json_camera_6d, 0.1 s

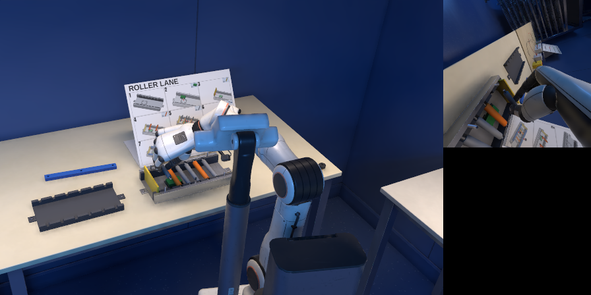R -192 64 1640, -35 46 82, -87 16 -46, 1, tips 21 51 176, 23 81 178, 9 64 89, -14 61 80, -31 59 73. Base. Camera 1054, 7 -83 -55
{"arm": {"position": [-0.192, 0.064, 1.640], "rotation": [0.341, 0.875, -0.345, -0.874, 0.158, -0.460], "gripper": 0.001, "thumb": [0.021, 0.051, 0.176], "index": [0.023, 0.081, 0.178], "middle": [0.009, 0.064, 0.089], "ring": [-0.014, 0.061, 0.080], "little": [-0.031, 0.059, 0.073]}, "base": [0.000, 0.000, 0.000]}

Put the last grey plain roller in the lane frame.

{"arm": {"position": [-0.189, 0.076, 1.650], "rotation": [0.344, 0.872, -0.348, -0.877, 0.166, -0.452], "gripper": 0.000, "thumb": [0.022, 0.061, 0.174], "index": [0.024, 0.070, 0.175], "middle": [0.009, 0.064, 0.089], "ring": [-0.014, 0.061, 0.079], "little": [-0.030, 0.059, 0.073]}, "base": [0.000, 0.000, 0.000]}
